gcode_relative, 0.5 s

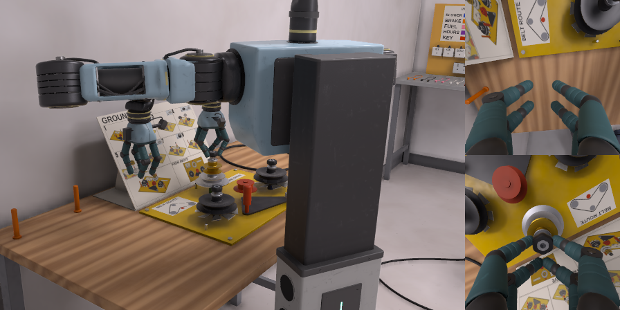R 488 35 147, 0 0 -100, 0 100 0, 24, tips 18 -19 131, 19 21 131, -19 6 126, -19 -6 126. L 341 300 166, 0 0 -100, -92 -39 0, 28, tips 19 22 131, 19 -22 131, -19 -22 131, -19 21 131. Base. Camera -892 616 608, 86 -41 -30, -42 -91 2

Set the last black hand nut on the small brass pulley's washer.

T1 G91 G1 X-9.8 Y-9.8 Z-0.3 A-0.1 B0.2 C-57.6 S9.8
T1 M100 (thumb) 0.0 -4.2 1.8
T1 M100 (index) 0.0 7.9 3.9
T1 M100 (middle) 0.0 7.2 3.2
T1 M100 (ring) 0.0 -7.2 3.2
T2 G91 G1 X0.0 Y0.0 Z0.0 A0.0 B0.0 C0.0 S28.2
